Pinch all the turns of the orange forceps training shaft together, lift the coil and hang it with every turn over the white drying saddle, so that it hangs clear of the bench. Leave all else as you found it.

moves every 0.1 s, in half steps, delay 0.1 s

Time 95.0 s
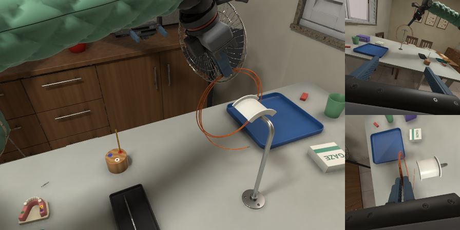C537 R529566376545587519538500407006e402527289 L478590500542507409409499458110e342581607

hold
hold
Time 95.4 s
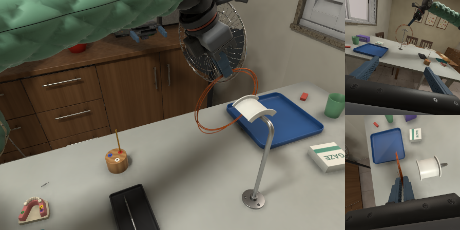C537 R529566375545587519538500407006e402527289 L478590500542507409409499458110e341581607

hold
hold
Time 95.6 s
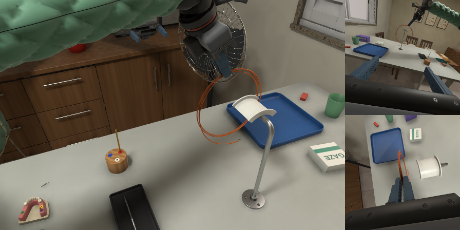C537 R529566376545587519538500407006e402527289 L478590500542507409409499458110e341581607

R501496492
R505496483
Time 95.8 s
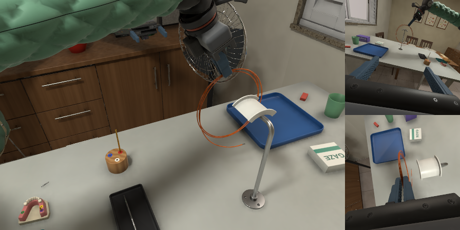C537 R529566376545587519538500407006e402527289 L478590500542507409409499458110e341581607

R508498475
R510498470
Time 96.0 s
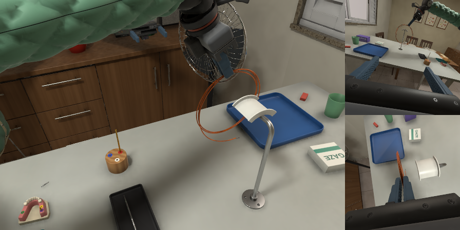C537 R530566373545587519538500407006e402528288 L478590500542507409409499458110e341581607

R515500463
R518500457501500498500
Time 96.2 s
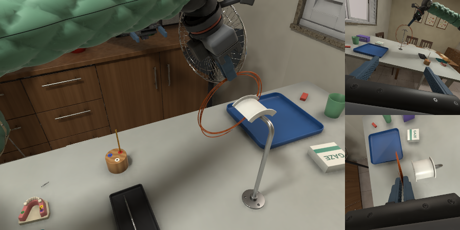C537 R531566371545587519538500407006e402529287 L478590500542507409409499458110e341581607

R518506456e518524494
R515510459e518526494
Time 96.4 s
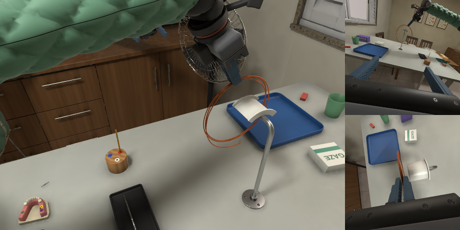C537 R533566367545587519538500408006e402530286 L478590500542507409409499458110e341581607

R513514464
R512516470
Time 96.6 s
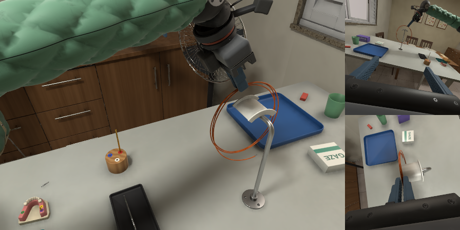C537 R535568362545587519538500408006e402532284 L478590500542507409409499458110e341581607

R508520480
R503524486
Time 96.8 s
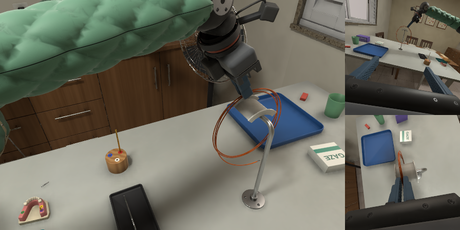C537 R537570359545587519538500408006e403534283 L478590500542507409409499458110e341581607

R499520493
R496512498
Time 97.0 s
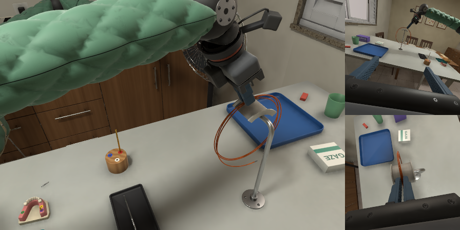C537 R538574357545587519538500407006e403535282 L478590500542507409409499458110e341581607

R497508501
R497508501
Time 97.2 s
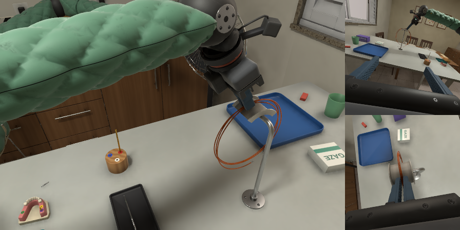C537 R537575357545587519538500407006e403536282 L478590500542507409409499458110e341581607

R497504501
hold
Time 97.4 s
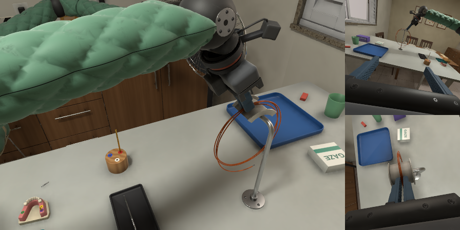C537 R537576357545587519538500407006e403536281 L478590500542507409409499458110e341581607

hold
hold
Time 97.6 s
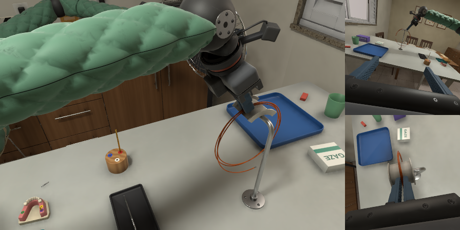C537 R538576357545587519538500407006e403536281 L478590500542507409409499458110e341581607

hold
hold
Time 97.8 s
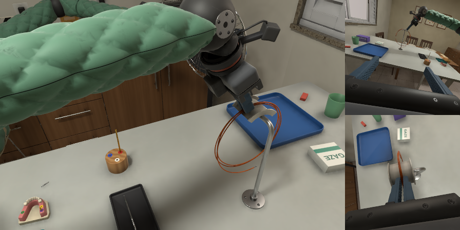C537 R537576357545587519538500407006e403536281 L478590500542507409409499458110e341581607

R497496501
hold
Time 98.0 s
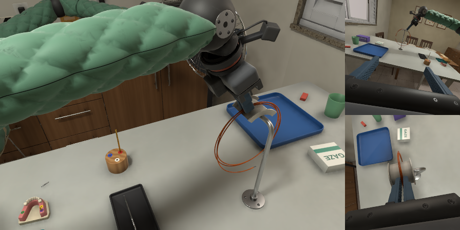C537 R537576357545587519538500407006e403536282 L478590500542507409409499458110e341581607

hold
hold
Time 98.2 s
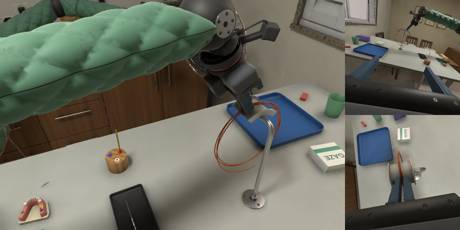C537 R538576357545587519538500407006e403536282 L478590500542507409409499458110e341581607

R496496500500500500514
hold
hold
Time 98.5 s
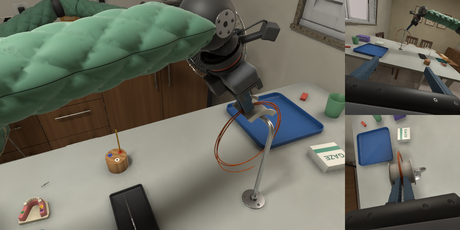C537 R537576357545587519538500407006e403536282 L478590500542507409409499458110e341581607

R498496499
R496488498
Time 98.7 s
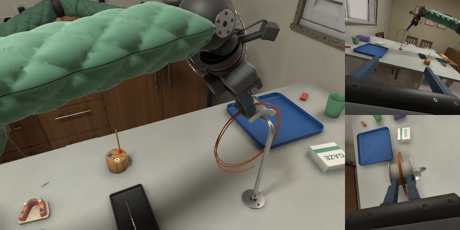C537 R537576357545587519538500407020e403536282 L478590500542507409409499458110e341581607

R490476498
R479458493500500500509
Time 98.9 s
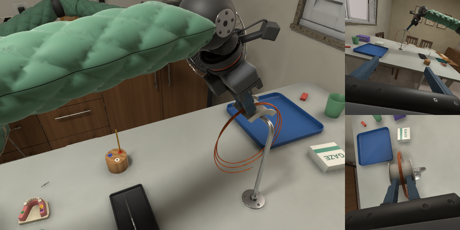C537 R537576357545587519538500407020e403536282 L478590500542507409409499458110e341581607

R468440489e492494499
R459428485500500500515e487492495
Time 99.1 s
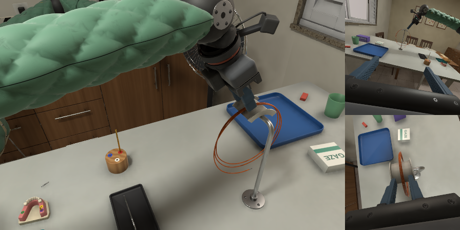C537 R536572357545587519538500407029e401534281 L478590500542507409409499458110e341581607

R454424481e482488492
R457432482500500500506
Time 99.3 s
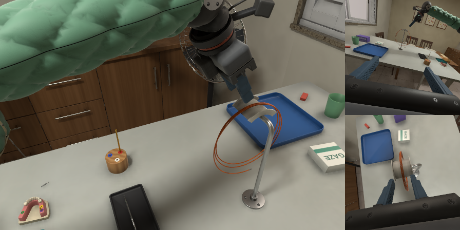C537 R531564355545587519538500408044e398533279 L478590500542507409409499458110e341581607

R467452486
R481472494
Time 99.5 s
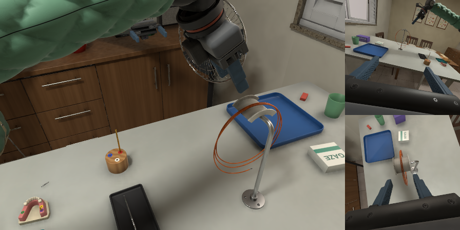C537 R526556353546587519538500408050e393531277 L478590500542507409409499458110e341581607

R493488497
hold
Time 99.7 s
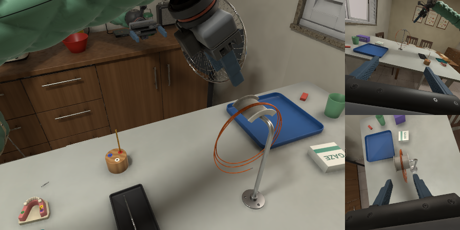C537 R525554352545587519538500408050e393531276 L478590500542507409409499458110e342581607

hold
hold
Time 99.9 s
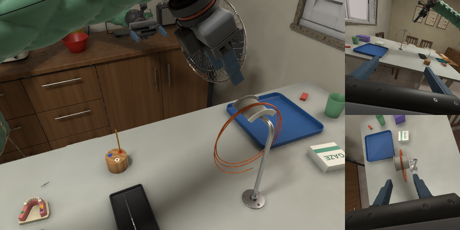C537 R525554352545587519538500408050e393531277 L478590500542507409409499458110e342581606

hold
hold
